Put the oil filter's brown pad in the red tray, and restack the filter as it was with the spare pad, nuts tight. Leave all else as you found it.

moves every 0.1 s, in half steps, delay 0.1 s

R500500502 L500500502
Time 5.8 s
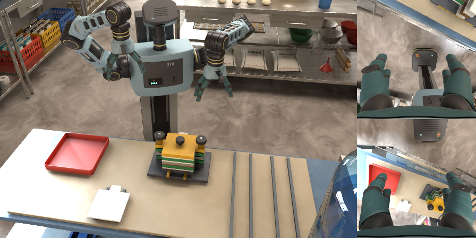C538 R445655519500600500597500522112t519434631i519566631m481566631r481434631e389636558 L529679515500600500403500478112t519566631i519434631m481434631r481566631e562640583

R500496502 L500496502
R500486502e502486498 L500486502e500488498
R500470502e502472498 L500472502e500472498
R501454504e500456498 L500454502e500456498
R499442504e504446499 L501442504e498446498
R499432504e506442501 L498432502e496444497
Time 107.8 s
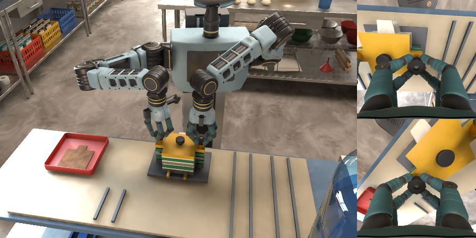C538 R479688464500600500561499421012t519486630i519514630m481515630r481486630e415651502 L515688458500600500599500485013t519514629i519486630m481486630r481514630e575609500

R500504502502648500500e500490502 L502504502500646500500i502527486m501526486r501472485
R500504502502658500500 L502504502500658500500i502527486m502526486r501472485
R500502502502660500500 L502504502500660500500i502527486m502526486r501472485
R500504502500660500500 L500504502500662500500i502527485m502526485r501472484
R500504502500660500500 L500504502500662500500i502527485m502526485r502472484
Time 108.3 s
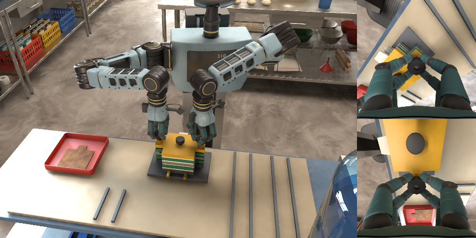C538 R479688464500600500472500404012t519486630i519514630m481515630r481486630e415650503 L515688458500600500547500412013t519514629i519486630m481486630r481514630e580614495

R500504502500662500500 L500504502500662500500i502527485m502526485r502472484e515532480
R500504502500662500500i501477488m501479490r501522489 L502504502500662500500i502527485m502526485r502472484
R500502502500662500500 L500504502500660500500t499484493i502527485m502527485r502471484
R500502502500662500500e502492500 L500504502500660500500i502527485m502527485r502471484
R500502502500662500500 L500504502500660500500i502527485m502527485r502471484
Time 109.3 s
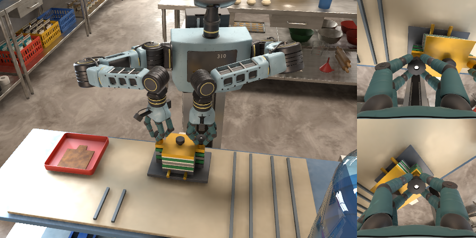C538 R478688464500600500442500582012t519486630i519514630m481515630r481485630e415648503 L515688458501600500402501519013t519514629i519486630m481486629r481514630e585627488

R502502502500662500500 L500504502500662502500i502527485m502527485r502472484
R502502502500662500500 L500504502500662502500i502527485m502527485r502472484
R502502502500662500500e502490500 L500502502500662500500i502527485m502527485r502472484
R500502502500662500500 L500502502500660500500i502527485m502527485r502472484e501520494
R500502502500662500500 L501502504500660500500i502527485m502527485r502472484
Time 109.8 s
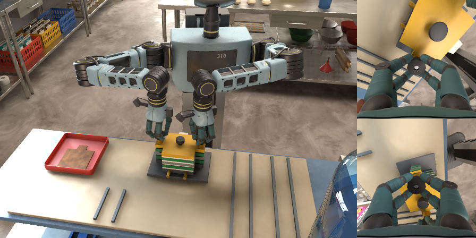C538 R478688464500600500549500587012t519486630i519514630m481515630r481485630e414647503 L515688458500600500474500597013t519514629i519486630m481486629r481514630e586632486

R500500502500660500500 L501502504500660500500i502527485m502527485r502472484
R500500502500636500500t499507498i500488495m500489496r500512495 L501502504500636500500t500492497i501515494m501514494r501485493
R500500502500590500500t500499500i500499500m500499500r500499500 L501502504500592500500t500501500i500499500m500501500r500499500
R500500502500520500500t500498500i500502500m500502500r500498500 L501500504500520500500t500502500i500498500m500498500r500502500
R502500502500444500500t500496500i500504500m500504500r500496500 L500500502500444500500t500504500i500497500m500496500r500504500
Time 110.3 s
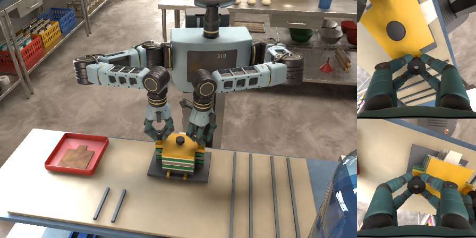C538 R478688464500600500600500506014t519485630i519515630m481516630r481484630e414646504 L515688458500600500567500574015t519515629i519484630m481485630r481515630e587635485

R500500502500386500500t500491500i500510500m500509500r500491500 L500500502500386500500t500509500i500491500m500491500r500510500e497486504
R500498502500354500500t500489500i500511500m500511500r500489500 L500500502500354500500t499511501i500489500m500490500r500511500
R502498502500344500500m500508500r500493500 L503498504500344500500i500491501m500492501r500510501
R502498502500342500500t499497501i500504501m500503501r500497501e502500498 L503498504500340502500t500503501i500496501m500496501r500504501
R504498501500340500500 L504498501500340502500
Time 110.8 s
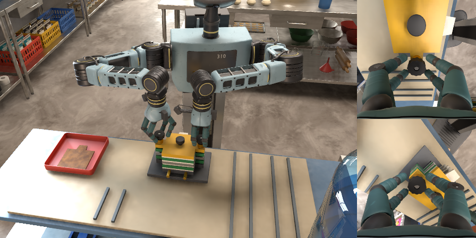C538 R478688464500600500574500567037t519473630i519526631m481526631r481474630e414647503 L514688458501600500507500600037t518527630i519474630m481474630r481526631e586633485

R502498502500340500500 L504498501500340500500r500499500e495474509
R503498504500340500500i500499500 L502498502500340500500
R501500504500340500500 L502498502500340500500
R501498504498340500500 L500498502500340500500
R502500502498340500500 L503500504500342500500
